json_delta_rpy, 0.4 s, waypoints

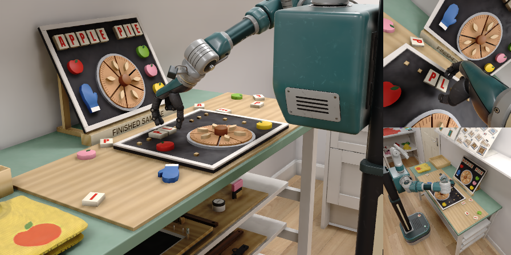R 550 -123 52, 0 0 -100, 100 -1 0, 52, tips 15 13 124, 24 81 125, 6 81 125, -10 40 66, -21 39 59. Base. Camera -315 965 480, 56 -77 -30, -81 -58 -2

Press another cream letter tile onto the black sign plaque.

{"arm": {"position": {"x": 6.8, "y": -0.6, "z": -19.0}, "rotation": {"roll": -0.1, "pitch": -1.6, "yaw": -0.1}, "grip": 0.54, "thumb": {"thumb_x": 0.1, "thumb_y": 0.1, "thumb_z": 0.0}, "index": {"index_x": -0.1, "index_y": -1.1, "index_z": 0.0}, "middle": {"middle_x": 0.0, "middle_y": -1.1, "middle_z": 0.0}, "ring": {"ring_x": 0.0, "ring_y": -0.2, "ring_z": -0.7}, "little": {"little_x": 0.2, "little_y": 0.0, "little_z": 0.0}}, "base": {"forward": 0.0, "left": 0.1, "turn_left": 0.0}}
